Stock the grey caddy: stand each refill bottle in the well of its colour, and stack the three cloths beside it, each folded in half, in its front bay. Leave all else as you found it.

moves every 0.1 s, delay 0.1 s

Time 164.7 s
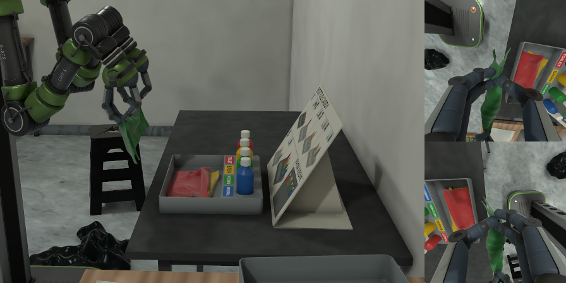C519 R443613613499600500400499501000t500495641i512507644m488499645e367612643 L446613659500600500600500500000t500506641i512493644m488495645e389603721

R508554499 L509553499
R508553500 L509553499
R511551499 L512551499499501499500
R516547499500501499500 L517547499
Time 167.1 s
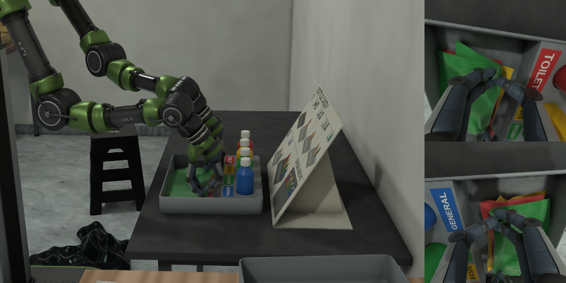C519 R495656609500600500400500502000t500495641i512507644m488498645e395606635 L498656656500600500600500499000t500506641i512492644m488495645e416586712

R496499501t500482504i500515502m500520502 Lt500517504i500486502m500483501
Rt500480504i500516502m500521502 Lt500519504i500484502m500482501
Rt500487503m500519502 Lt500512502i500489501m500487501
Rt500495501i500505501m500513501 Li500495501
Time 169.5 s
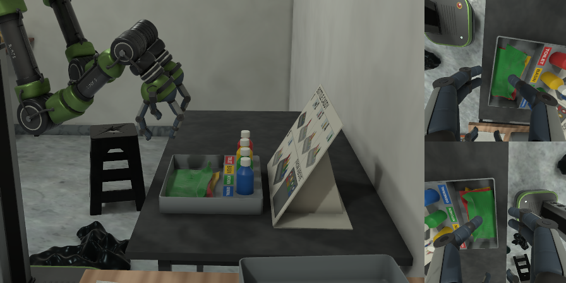C519 R465615611500600500400500502044t500469646i512530647m488530647e382610637 L468615657501600500600499499044t500531645i512470647m488470646e399598717

L497498501
hold
hold
R503507500500500497500t500505500i500495500m500495500 L503507502500500497500t500496500i500504500m500504500
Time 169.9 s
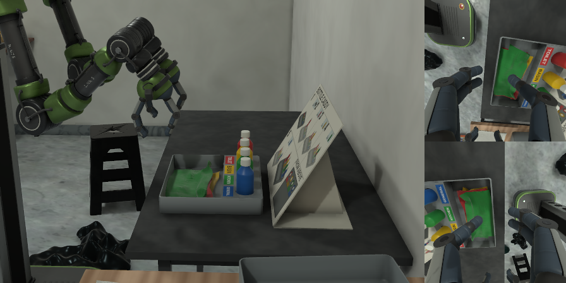C519 R464614611500600500400500502044t500469646i512530647m488530647e382610637 L467614657500600500600500499044t500531645i512470647m488470646e399598717

R507515499500500494500i500494500 L508516503500501494500t500495500i500505500m500505500
R512525498500501491500t500505500i500494500m500495500 L513526504500501491500i500505500
R515530498500501489500t500505500i500494500m500495500 L516530504500501489500t500495500i500505500m500505500
R518533498500501487500t500505500i500494500m500495500 L518533505500501488500t500495500i500505500m500505500
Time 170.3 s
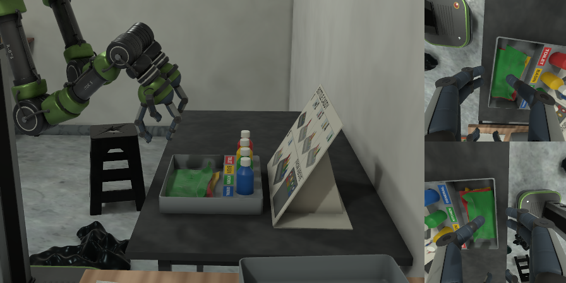C519 R467620610506600500400506503034t500474646i512525647m488525647e377611639 L470620658507600500600493498035t500526645i512475647m488475646e397600720

R518535498500501486500t500505500i500494500m500495500 L518534505500501487500i500505500
R518535497499502486500t500505500i500494500m500495500 L518535505500502487500t500495500i500505500m500505500
R518535497499502486500t500505500i500494500m500495500 L518535505499502486500t500495500i500505500m500505500
R518534497499501487500t500505500i500494500m500495500 L518535505499502487500i500505500
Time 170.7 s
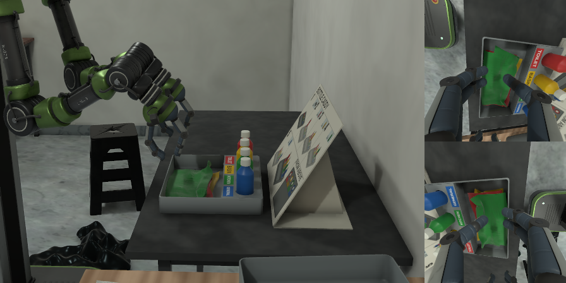C519 R474631609521598499402521504021t500480646i512518647m488519647e370612642 L477631659521598500598479496023t500521645i512481647m488480646e393603724

R518534498500501487500t500505500i500494500m500495500 L518535505499501487500t500495500i500505500m500505500
R517533498499501489500t500505500i500494500m500495500 L518534504500501489500t500496500i500505500m500505500
R517532498499501492500t500505500i500494500m500495500 L517532503500501492500t500496500i500505500
R516530499t500505500i500494500m500495500 L516530502500501495500t500495500i500505500m500505500
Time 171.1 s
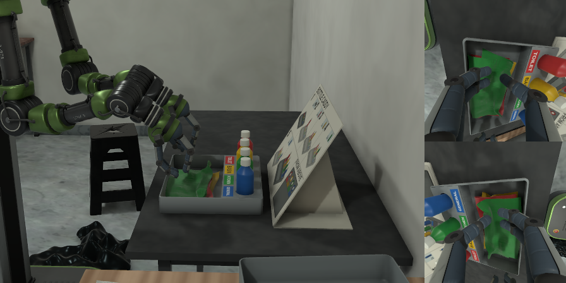C519 R480643607534594498406534505009t500486646i512511647m488514647e367612643 L484643660534594499594466495012t500515645i512486647m488485646e392604727

R517527500500500497500t500505500i500494500m500494500 L516527501i500505500m500505500
R517523501t500505500m500494500 L517523500t500495500i500505500m500505500
R518518501t500505500i500497499m500494500 L518518500t500495500i500506500m500505500
R518512501t500505498i500495498m500496498 L519512500t500495500m500505500
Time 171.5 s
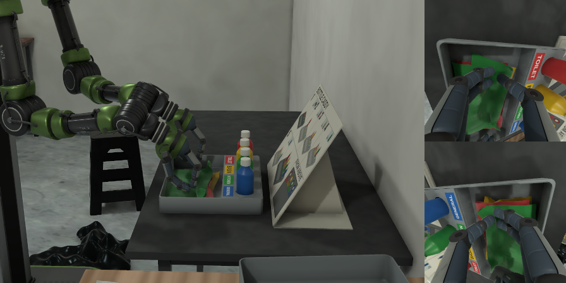C519 R486652607537593498407537505000t500492646i512505647m488507647e370612642 L489652660537593498593463495002t500510645i512492647m488491647e395603725

R518508500t500512494i500491495m500491495 L518509501t500499500i500501500m500501500
R518505500t500518490i500483492m500486493 L519505501t500495498i500505498m500505498
R519504500t500519489i500482492m500486493 L518504501t500488494i500511495m500510496
R519503500 L519503500t500481490i500516492m500515493
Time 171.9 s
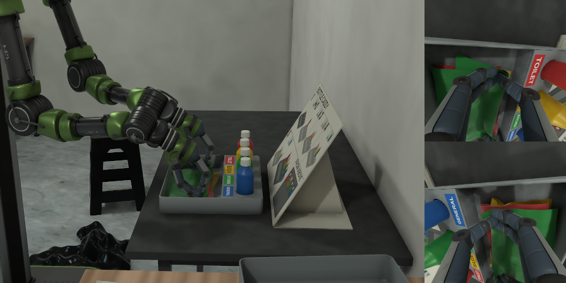C519 R493656606537593498407537505000t500497644i512502646m488503645e376611640 L496656660537593498593463495000t500506645i512496646m488495646e399600722

R517503501 L517503500t500482490i500515492m500514493
R512501501i500485492 L512502500
hold
L501499501
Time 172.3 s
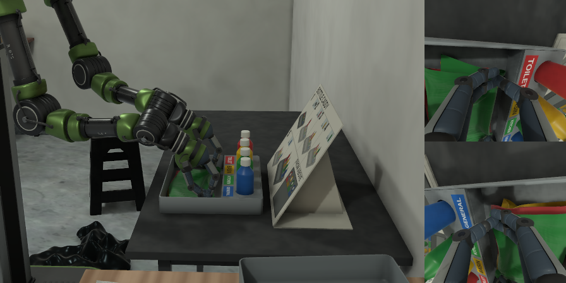C519 R498657606537593498407537505000t500498643i512500646m488502645e380610638 L502657659537593498593463495000t500502643i512498645m488498645e403598720

hold
hold
hold
hold
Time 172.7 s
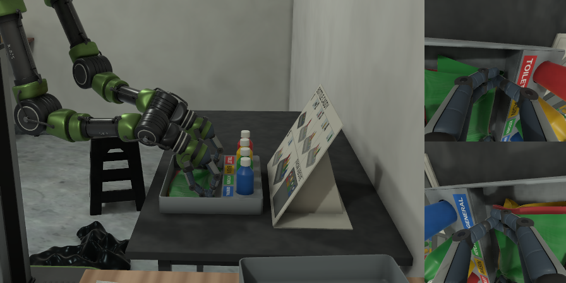C519 R499657606537593498407537505000t500498643i512500646m488502645e380610638 L502657659537593498593463495000t500502643i512498645m488498645e403598720

R498492500 L498492501
R497484500 L497483501
R495475500 L495474501
R493469501t500515491i500486492 L492469500t500486491i500513493m500512494
R488466501t500506496i500496496m500497498 L487467501t500495496i500504497m500503497
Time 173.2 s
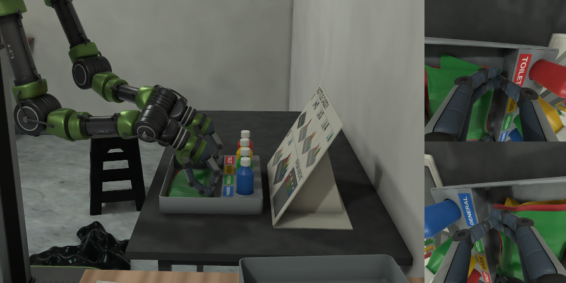C519 R498652606537593498407537505000t500498643i512500646m488502645e379610639 L501652659537593498593463495000t500502643i512498645m488498645e402599721

R482465502t500486501i500515500m500514501 L481466501t500514501i500486501m500486501
R474465502t500475502i500521500m500521501 L474464502t500526502i500476501m500479501
R468464502t500474503i500526502m500522502 L468463502t500527503i500479501m500477502
R464462502t500482501i500520501m500518501 L463463502i500482501m500482501
